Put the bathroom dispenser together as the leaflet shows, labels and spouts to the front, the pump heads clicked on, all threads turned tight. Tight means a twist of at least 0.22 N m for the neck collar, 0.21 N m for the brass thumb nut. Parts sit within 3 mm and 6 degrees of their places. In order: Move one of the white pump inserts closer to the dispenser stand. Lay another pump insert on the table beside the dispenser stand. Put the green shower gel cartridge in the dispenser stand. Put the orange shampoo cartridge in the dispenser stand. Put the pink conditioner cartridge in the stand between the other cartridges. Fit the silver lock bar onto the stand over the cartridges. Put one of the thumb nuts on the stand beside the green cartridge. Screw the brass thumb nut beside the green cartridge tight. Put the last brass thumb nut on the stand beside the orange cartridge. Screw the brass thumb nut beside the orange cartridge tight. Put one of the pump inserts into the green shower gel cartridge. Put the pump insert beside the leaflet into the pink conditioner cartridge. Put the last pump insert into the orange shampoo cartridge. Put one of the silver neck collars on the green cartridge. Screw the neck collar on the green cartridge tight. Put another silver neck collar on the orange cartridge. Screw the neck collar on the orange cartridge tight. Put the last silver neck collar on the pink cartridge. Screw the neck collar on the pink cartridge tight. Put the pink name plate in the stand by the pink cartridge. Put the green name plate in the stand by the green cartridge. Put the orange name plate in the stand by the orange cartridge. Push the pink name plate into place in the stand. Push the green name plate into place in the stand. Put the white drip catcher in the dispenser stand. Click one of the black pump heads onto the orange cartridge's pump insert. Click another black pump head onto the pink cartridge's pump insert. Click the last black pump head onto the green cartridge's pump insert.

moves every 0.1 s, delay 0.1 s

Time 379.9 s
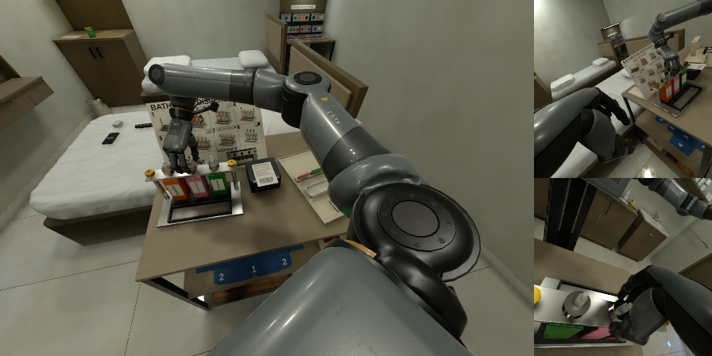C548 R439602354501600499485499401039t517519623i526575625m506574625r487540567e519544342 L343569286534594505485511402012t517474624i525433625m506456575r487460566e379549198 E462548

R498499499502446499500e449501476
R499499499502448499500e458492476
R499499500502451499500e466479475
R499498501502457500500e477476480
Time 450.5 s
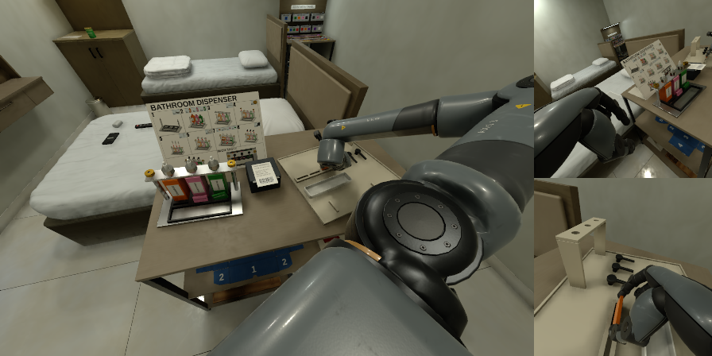C548 R563629382486589544596502527028t516516623i526576625m506544569r487540562e597533308 L342569286534594505485511402012t517474624i525433625m506456575r487460566e378550199 E462548

R457486467499502499500m500500497r500500497
R455486465499503499500
R455486464498503499500
R453487465498503500500m500501498r500501499
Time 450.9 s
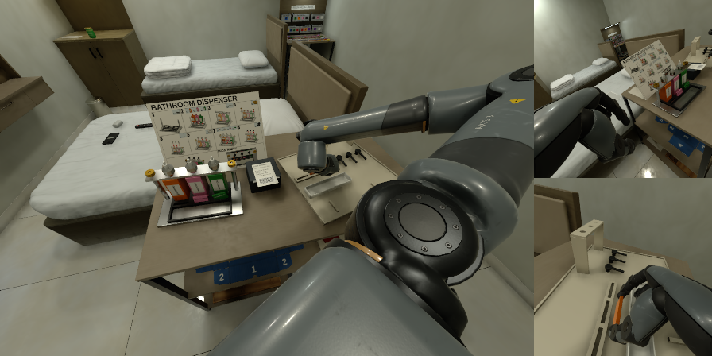C548 R546623368489589544597501523028t516515623i526575625m506544566r487540558e593532313 L343569286534594505485511402012t517474624i525433625m506456575r487460566e379550199 E462548

R451488467499503500500
R449490469499502499500
R447491472498502499500m500500499r500501499e443495537
R446493475498503499500
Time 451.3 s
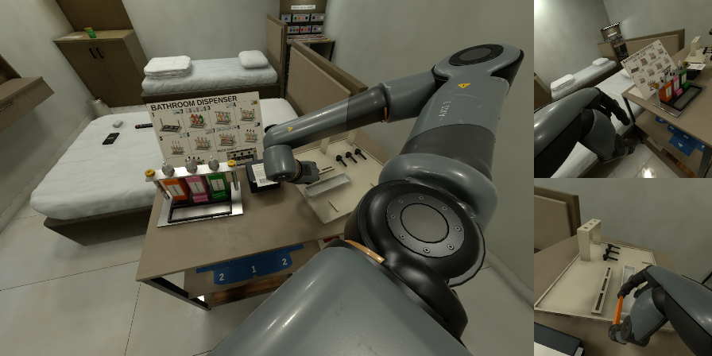C548 R525617353492590543598500519028t516515623i526575625m506545564r487541558e577531328 L342569286534594505485511402012t517474624i525433625m506456575r487460566e378550199 E462548

R444495477498503499500
R443497479498503500500
R442498481498503500500e434499512
R442500484498502500500e430491502
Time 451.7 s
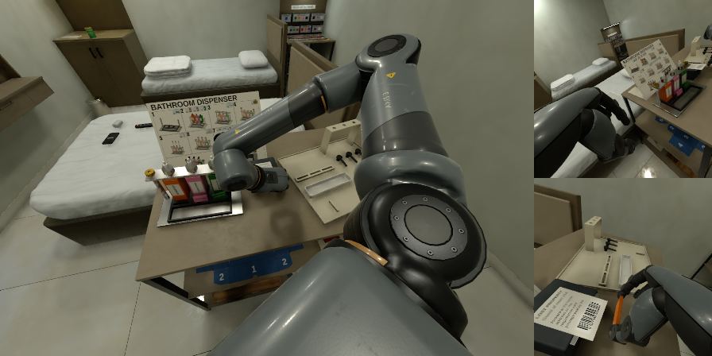C548 R501614343495591541599499514028t516515623i526575625m506545564r487542557e549531340 L343568286534594505485511402012t517474624i525433625m506456575r487460566e379549199 E462548

R441502487499502500500e433493495
R441503490499502500500e437496489
R441505494499502500500e443502486
R441507498499503500500t504517498r500501500
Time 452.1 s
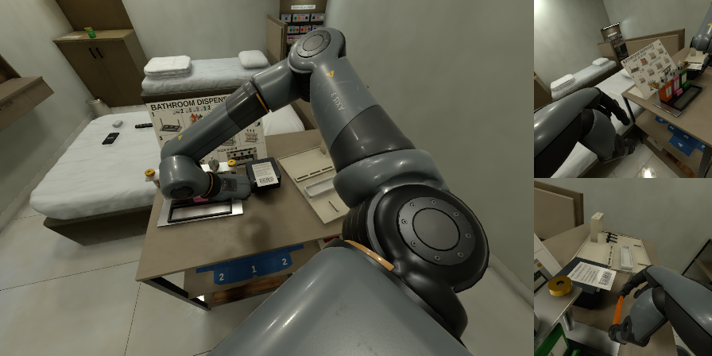C548 R476615337498592539599498511028t516515623i526575625m506545564r487542557e519528339 L343569286534594505485511402012t517474624i525433625m506456575r487460566e379550199 E462548

R442509500498503500500
R442511502498502500500e453515477
R442512504499502501500e452516471
R443511505499502501500
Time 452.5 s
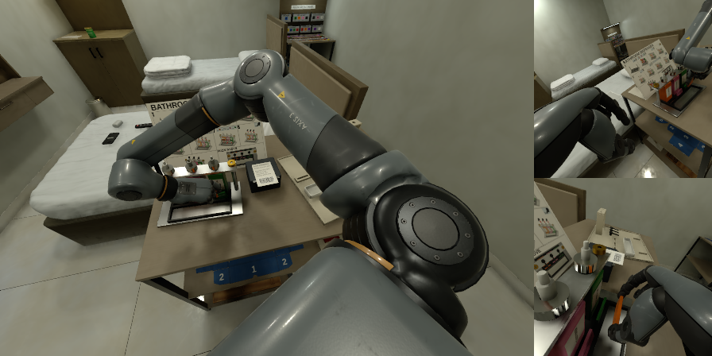C548 R450619336501593537600496506028t517515624i526575625m506545564r486543557e496535330 L343569286534594505485511402012t517474624i525433625m506456575r487460566e379550198 E462548

R448510505
R457511505500501500500
R470514505500501501500
R483514503500500501500
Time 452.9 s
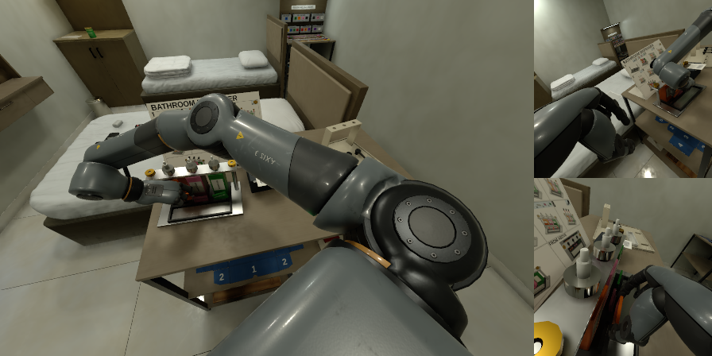C548 R427624338503593536600496503028t517515624i526575625m506545564r486543557e479548315 L343569286534594505485511402012t517474624i525433625m506456575r487460566e379550199 E462548

R493508503
hold
hold
hold
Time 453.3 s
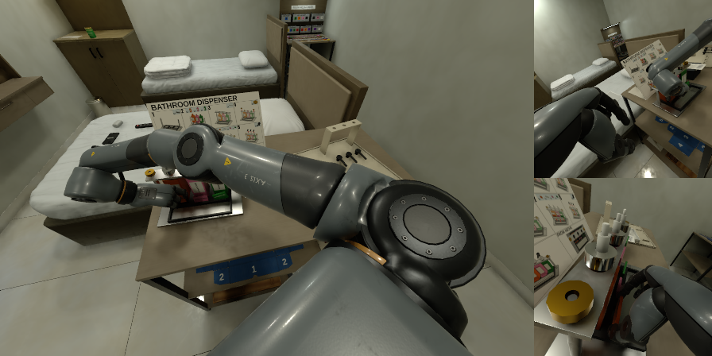C548 R422628338503593536600496502028t517515624i526575625m506545564r486543557e475554309 L343569286534594505485511402012t517474624i525433625m506456575r487460566e379550199 E462548

hold
R501504501499501501500
R502508503498501501500
R502509503
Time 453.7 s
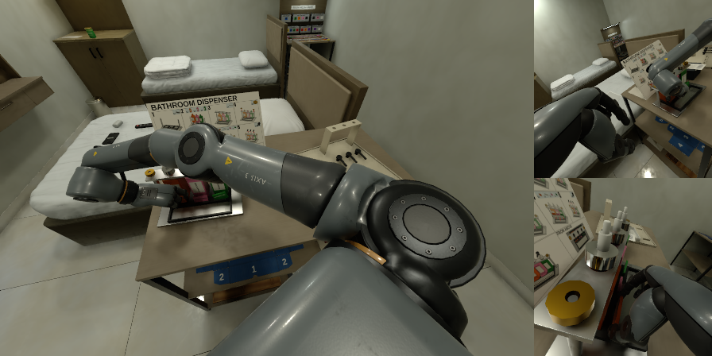C548 R422629339502594535600497502028t517515624i526575625m506545564r486543557e475554310 L343569286534594505485511402012t517474624i525433625m506456575r487460566e379550199 E462548

R501508501
R501508499
R500507499
R500504500
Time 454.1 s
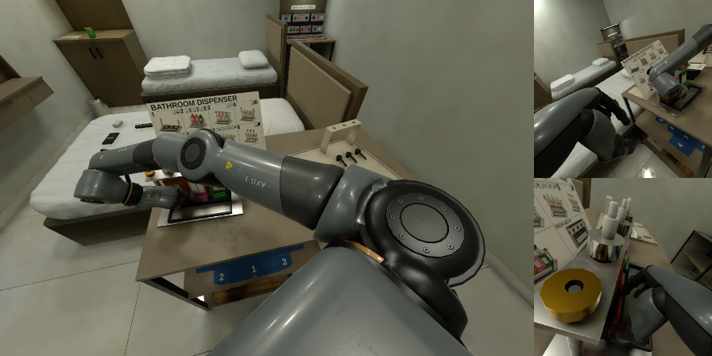C548 R423632339502594534600497502028t517515624i526575625m506545564r486543557e475557310 L343569286534594505485511402012t517474624i525433625m506456575r487460566e379550199 E462548

hold
hold
hold
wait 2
R501501500
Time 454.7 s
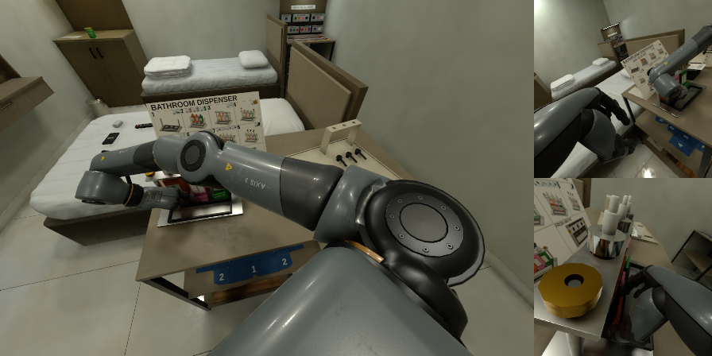C548 R423633339502594535600498502028t517515624i526575625m506545564r486543557e475558309 L343569286534594505485511402012t517474624i525433625m506456575r487460566e379550199 E462548

hold
hold
hold
Rt501508499i499492499
Rt499500500i500499500
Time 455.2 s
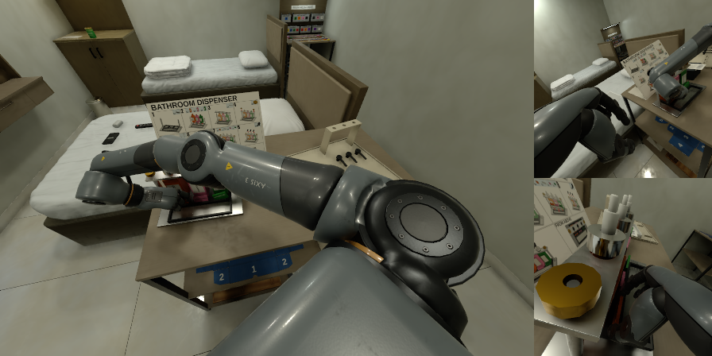C548 R423633339501594535600498502028t517515624i526575625m506545564r486543557e475558310 L343569286534594505485511402012t517474624i525433625m506456575r487460566e379550199 E462548

Rt500499500i500501500
Rt500498500i500501500
Rt500498500i500502500
Rt500497500i500503500
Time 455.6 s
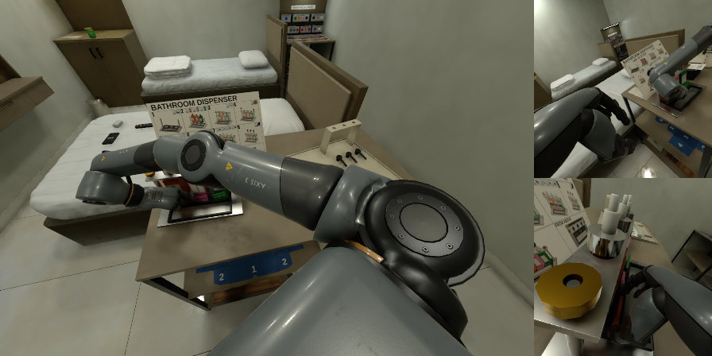C548 R423633339502594535600498502032t517513624i526577625m506545564r486543557e475558310 L343569286534594505485511402012t517474624i525433625m506456575r487460566e379550199 E462548

Rt500496500i500506500m500499504r500499504
Rt500498500m500499507r500499505
Ri500503500m500498508r500499505
Rm500500506r500499505
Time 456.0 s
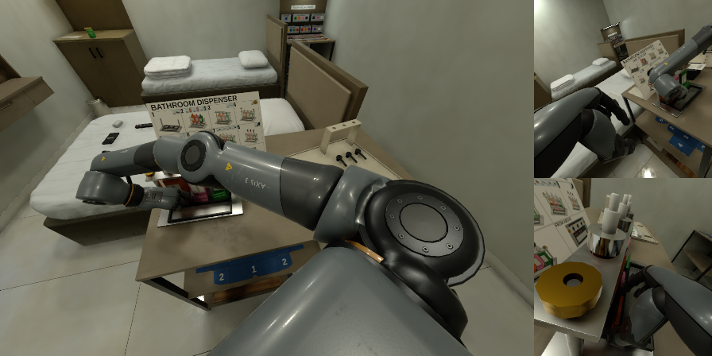C548 R423633339502594535600498502037t517510624i527583625m506544568r487542561e475558309 L343569286534594505485511402012t517474624i525433625m506456575r487460566e379550199 E462548

Rm500500505r500499505
Rm500501503r500499504
R499500500
hold
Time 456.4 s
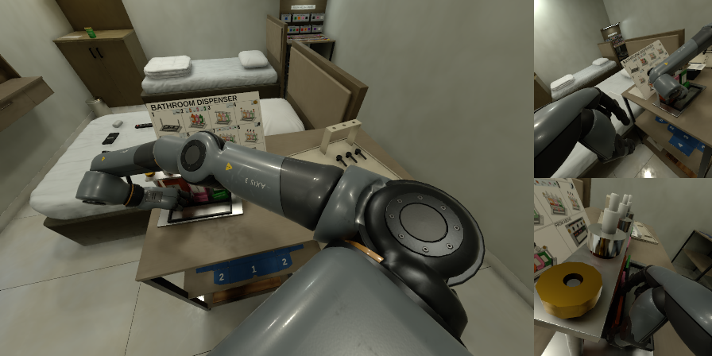C548 R423633339502594535600498502037t517510624i527583625m506544574r487541566e475558309 L343569286534594505485511402012t517474624i525433625m506456575r487460566e379550199 E462548

hold
R500499500
hold
R500498500
R500497500
